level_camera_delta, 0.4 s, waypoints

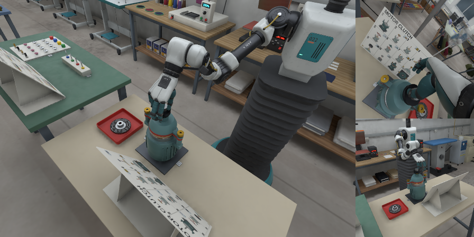R -12 465 481, 0 100 0, -51 0 -86, 55, tips 12 13 124, 24 83 126, 6 83 125, -10 40 66, -21 39 60. Base. Camera 770, 6 71 70, 100 -8 0

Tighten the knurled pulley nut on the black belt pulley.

R501485514500485500476t503511499i500490499m500490499r500500499l499500499 B500500500
